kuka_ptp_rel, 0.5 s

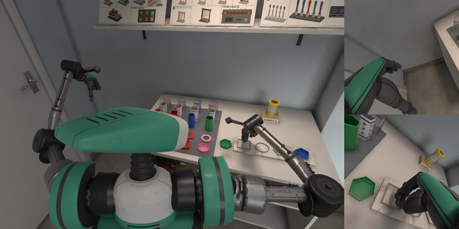R joints 126 101 -105 122 61 -69 50, 489 -454 68, 0 0 -100, 91 -41 0, 0, tips 15 40 124, 24 51 125, 6 53 125, -10 41 66, -21 39 60. L joints 105 43 -42 73 58 -97 16, 669 328 286, 0 0 -100, -100 0 0, 96, tips 15 12 123, 21 -106 124, 4 -106 125, -13 -107 122, -28 -104 102. Torso joints 116. Base. Camera -237 -103 784, 81 2 -59, -1 -100 -5

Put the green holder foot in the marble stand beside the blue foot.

R: PTP_REL {A1 -2.90, A2 -11.30, A3 0.57, A4 2.25, A5 -4.44, A6 -5.96, A7 18.00}
R: GRIP(1.6)
R: SET_thumb({thumb_x -0.4, thumb_y -9.8, thumb_z 0.8})
R: SET_index({index_x 1.6, index_y 13.8, index_z 2.2})
R: SET_middle({middle_x 0.2, middle_y 15.9, middle_z 1.3})
R: SET_ring({ring_x 0.1, ring_y 0.0, ring_z -3.1})
R: SET_little({little_x 0.6, little_y 0.5, little_z -1.7})
